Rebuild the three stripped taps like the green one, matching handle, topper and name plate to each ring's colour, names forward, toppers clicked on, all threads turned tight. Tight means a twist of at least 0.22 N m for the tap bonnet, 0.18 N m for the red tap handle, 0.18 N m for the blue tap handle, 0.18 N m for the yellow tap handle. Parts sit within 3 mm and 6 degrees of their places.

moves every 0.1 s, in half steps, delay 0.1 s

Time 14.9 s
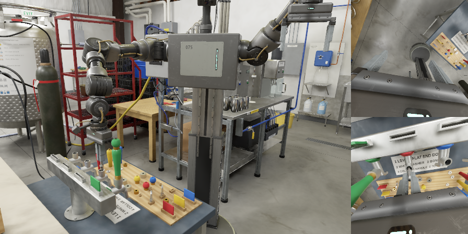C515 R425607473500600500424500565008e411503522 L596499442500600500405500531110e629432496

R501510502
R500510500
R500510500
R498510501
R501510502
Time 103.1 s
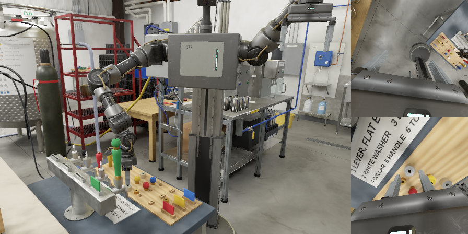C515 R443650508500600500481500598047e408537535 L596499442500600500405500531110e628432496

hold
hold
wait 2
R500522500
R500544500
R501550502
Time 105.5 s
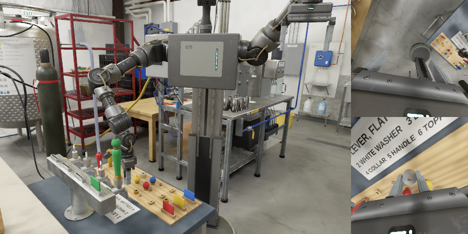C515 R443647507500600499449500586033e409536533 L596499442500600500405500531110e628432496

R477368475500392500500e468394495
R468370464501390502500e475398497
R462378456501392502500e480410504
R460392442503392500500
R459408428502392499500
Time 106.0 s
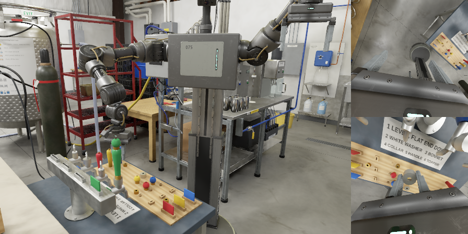C515 R435615498500600500400500508033e401510533 L596499442500600500405500531110e628432496

R457428409500390500500
R459448399498394501500
R467474409498408501500e541486459
R477498431500426500500e535506464
R488518463500450500500e524516475
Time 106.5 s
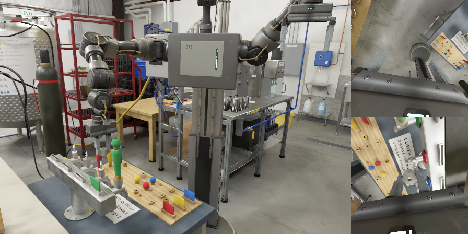C515 R426601476500600500431500428033e408496525 L596499442500600500405500531110e629431496

R493522485498470501500e512520490
R499514498498486501500
hold
R500500500
hold
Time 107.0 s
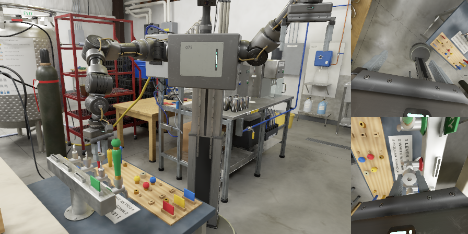C515 R425604473500600500446500416033e412500522 L596499442500600500405500531110e628432496

hold
hold
hold
hold
R501502502
R501504502
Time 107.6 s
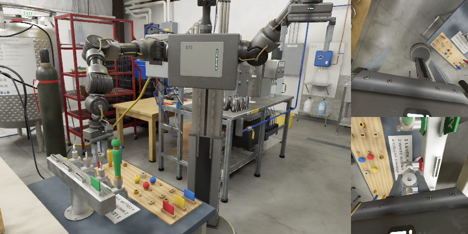C515 R425605472500600500446500416033e412500522 L596499442500600500405500531110e628432496

R500508500
R500510500
R500510500
R500510500
R500510503
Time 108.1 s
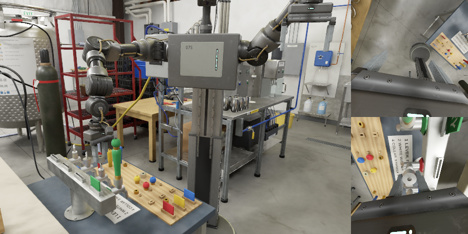C515 R425607472500600500446500416033e412502522 L596499442500600500405500531110e628432496

R500512503
R500510500
R502510499
R502510499
R502510499
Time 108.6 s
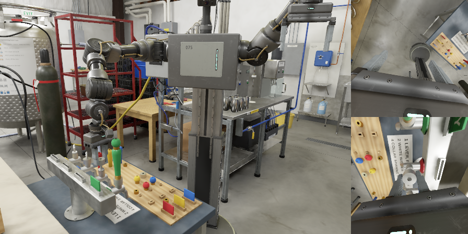C515 R425610472500600500446500416033e413504521 L596499442500600500405500531110e628432496

R502510499
R503510497
R502512499
R500510500
R497510503
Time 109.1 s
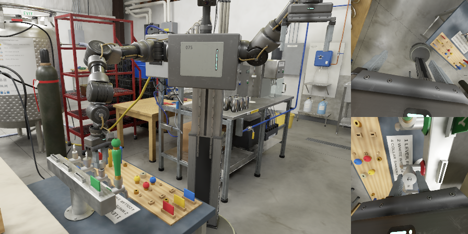C515 R425613472500600500446500416033e414506520 L596499442500600500405500531110e628432496

R497510503
R498510504
R500510503
R498510501
R500510500
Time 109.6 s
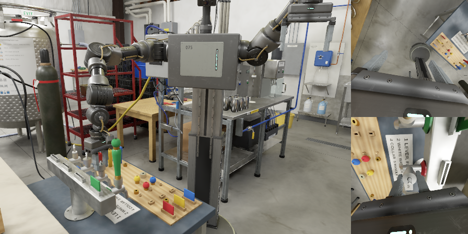C515 R425616473500600500446500416033e414508520 L596499442500600500405500531110e628432496

R500510500
R500510500
R500506500
R500498500
hold
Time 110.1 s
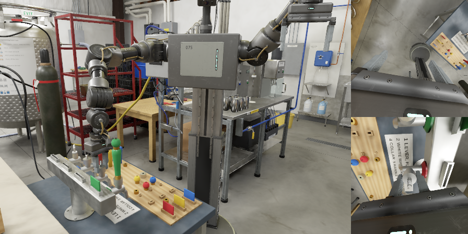C515 R425618472500600500446500416033e414510520 L596499442500600500405500531110e628432496

hold
hold
hold
hold
R500500500500546500500
R500500500500592500500
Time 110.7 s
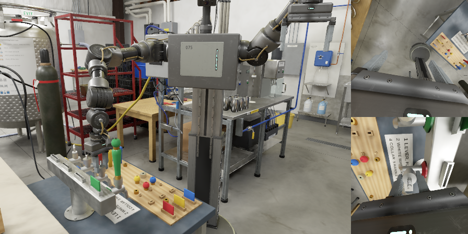C515 R425618472500600500444500417033e414510520 L596499442500600500405500531110e628432496

R500500500500616500500
R500500500500616500500
R500500500500616500500
R500500500500618500500
R500500500500616500500
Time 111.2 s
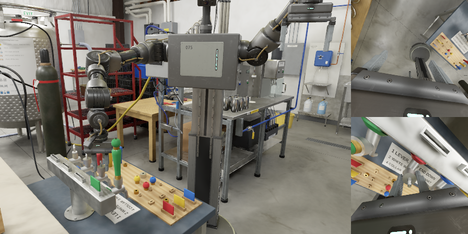C515 R425618473500600500400500504033e412516523 L596499442500600500405500531110e628432496

R500500500500614500500
R500500500500616500500
R500500500500618500500
R500500500500618500500e499518508
R500500500500616500500
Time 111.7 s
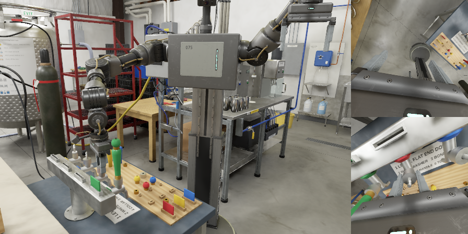C515 R425618472500600500462500592033e412524526 L596499442500600500405500531110e628432496

R500500500500618500500
R500500500500616500500
R500500500500616500500e501510502
R500500500500616500500
R500500500500618500500e500500500
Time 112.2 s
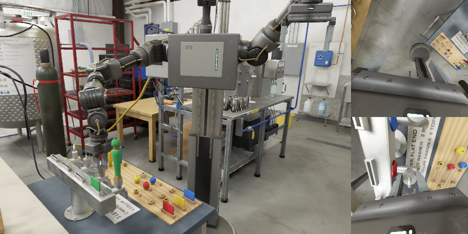C515 R425618472500600500561500580033e412528527 L596499442500600500405500531110e628432496

R500500500500616500500
R500500500500616500500e500496497
R500500500500616500500
R498500501500616500500e499496498
R498500501500616500500
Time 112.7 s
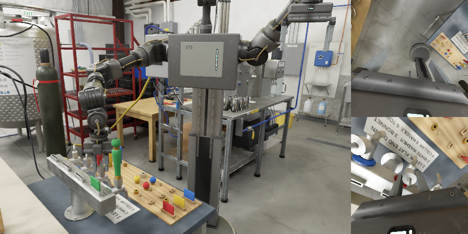C515 R425618472500600500599500489033e412528527 L596499442500600500405500531110e628432496

R498500501500618500500e498500501
R500500500500610500500
R500500500500572500500
R500500500500528500500
hold
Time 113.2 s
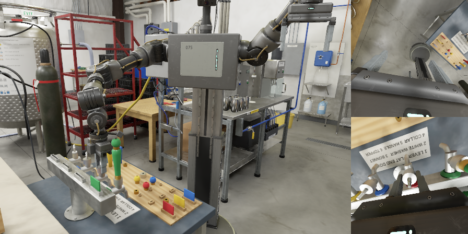C515 R425618472500600500567500425033e412529527 L596499442500600500405500531110e628432496

hold
R500500500500500500510
R500500500500500500509
hold
hold
R501500502500492500500
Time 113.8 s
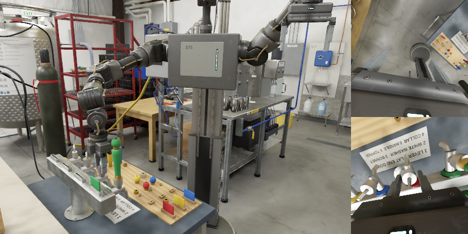C515 R425618472500600500566500425042e412529527 L596499442500600500405500531110e628432496

R501498502500450500500
R500498500500404500500e498476491
R500500500500380500500
R500500500500376500500
R500500500500376500500
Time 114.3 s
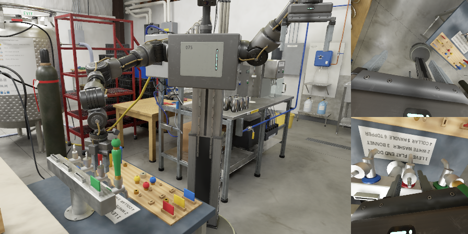C515 R425618472500600500596500472042e412526526 L596499442500600500405500531110e628432496

R500498500500376500500
R500498500500374500500e501470492
R501500502500374500500
R500500500500374500500
R501500502500376500500
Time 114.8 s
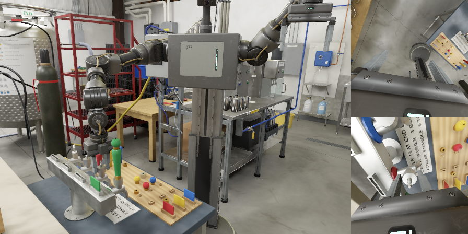C515 R425618472500600500567500574042e412520524 L596499442500600500405500531110e628432496

R500498500500374500500e505472488
R500498500500374500500
R500500500500376500500
R500500500500374500500
R500498500499374498500
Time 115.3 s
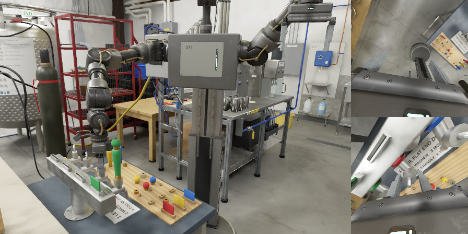C515 R425618472500600500454500589042e414512521 L596499442500600500405500531110e628432496

R500500500500374500500e503490497
R500500500500376500500e500500503
R500500500500374500500e500502500
R498500501500374500500e498498504
R498500501500374500500e498500501
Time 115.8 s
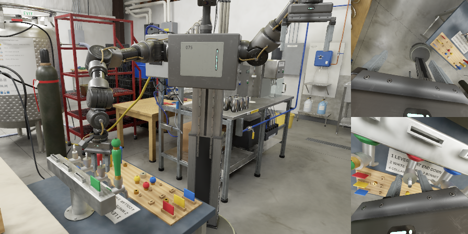C515 R425618472500600500400500508042e414510520 L596499442500600500405500531110e628432496

R500500500500374500500e500500500
R500500500500382500460e502496499
R501500502500426500460
R501500502500470500460
R500498500500494500466
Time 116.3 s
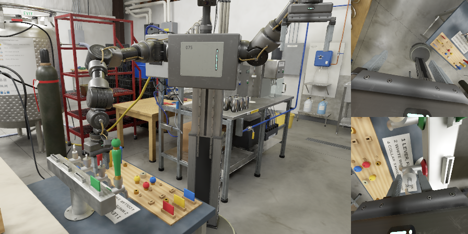C515 R425618473500600500440500420033e415510520 L596499442500600500405500531110e628432496

R501498502500508500500
R501498502500550500500
R501500502500596500500
R501500502500622500500
R500500500500626500500
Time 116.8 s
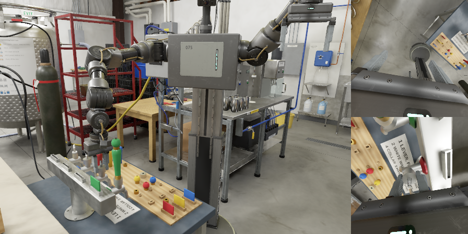C515 R425618473500600500418500443033e414512521 L596499442500600500405500531110e628432496

R500500500500626500500
R500500500500626500500
R500500500500624500500
R500500500500626500500
R500500500500626500500
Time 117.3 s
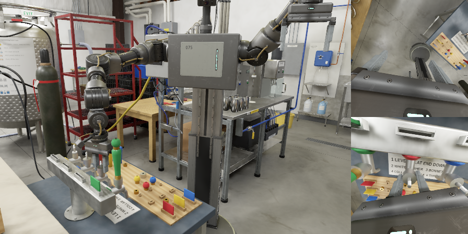C515 R425618473500600500413500549033e412520524 L596499442500600500405500531110e628432496

R500500500500626500500
R500500500500624500500
R500500500500626500500
R498500501500626500500
R498500501500626500500e500508503
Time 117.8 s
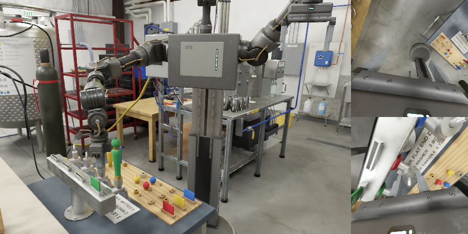C515 R425618472500600500517500598033e412528527 L596499442500600500405500531110e628432496

R498500501500626500500
R498500501500624500500e499496498
R500500503500624500500
R500500503500626500500e499498498
R500500503500628500500e499496498
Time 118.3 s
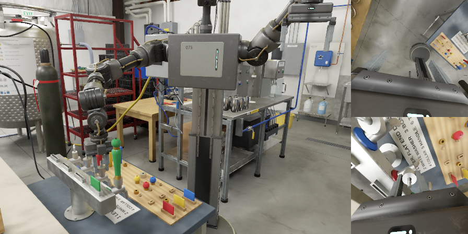C515 R425618472500600500596500528033e412528527 L596499442500600500405500531110e628432496

R500500503500626500500e500496497
R500500503500626500500e500500497
R500498503500616500500
R501498502500576500500
hold
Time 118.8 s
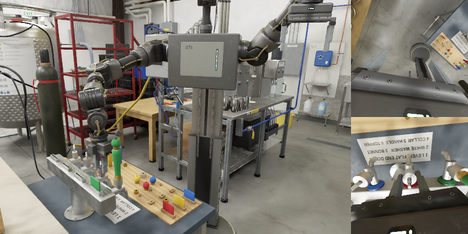C515 R425618472500600500571500429033e412529528 L596499442500600500405500531110e628432496

R501498502500506500500
hold
hold
R501498502500500500510
R501498502500500500509
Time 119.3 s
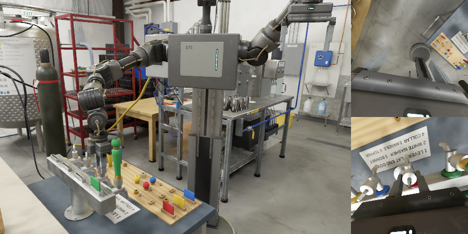C515 R425618472500600500566500425037e412529528 L596499442500600500405500531110e628432496

hold
hold
R500500500500472500500
R500502500500426500500
R500500500500390500500
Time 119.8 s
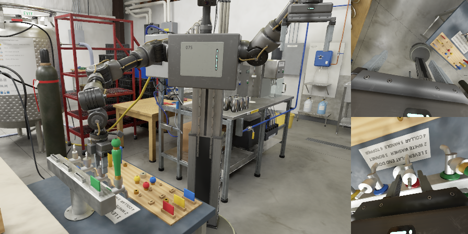C515 R425618473500600500576500435042e412529528 L596499442500600500405500531110e628432496

R500498500500376500500e498474491
R498498501500372500500
R500500500500372500500
R500500500500374500500
R500498500500376500500e503470487
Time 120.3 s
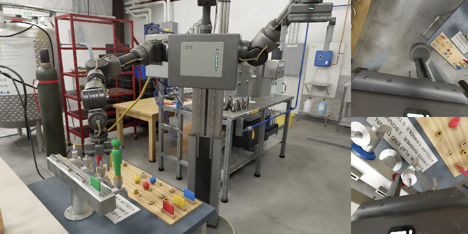C515 R425618472500600500588500547042e412522525 L596499442500600500405500531110e628432496

R500500500500376500500
R500500500500374500500
R500500500498374501500
R501498502498374501500
R501498502500374500500e509466485
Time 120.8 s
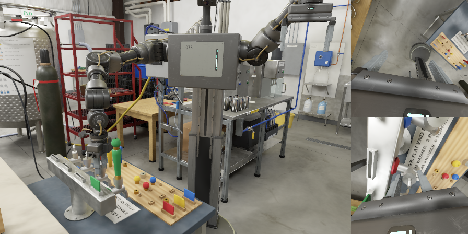C515 R425618472500600500507500600042e412517523 L596499442500600500405500531110e628432496

R500500500500376500500
R500500500500376500500
R500500500500374500500e503492497
R500498500500374500500e500500500
R498500501500376500500e500500500
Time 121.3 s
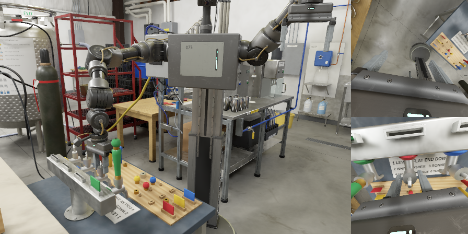C515 R425618472500600500408500540042e414511520 L596499442500600500405500531110e628432496

R498500501500374500500e500500500
R500500500500376500500e500504500
R500500500500374500500e500500503
R500500500500374500500e502498499
R500500500500400500460
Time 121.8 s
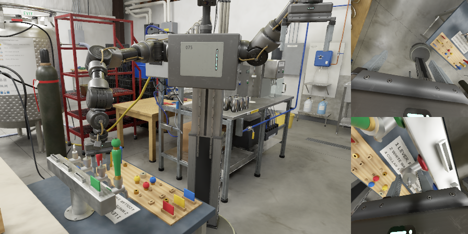C515 R425618473500600500417500445042e414511520 L596499442500600500405500531110e628432496

R500500500500448500460e500502500
R500498500500484500460
R498500501500498500463
hold
hold
R501500502500528500500
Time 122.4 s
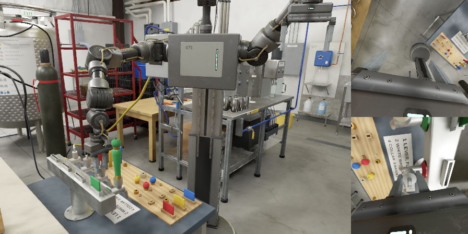C515 R425618472500600500441500419033e414511520 L596499442500600500405500531110e628432496

R501500502500576500500
R501500502500612500500
R501500502500624500500
R501500502500626500500
R501500502500626500500
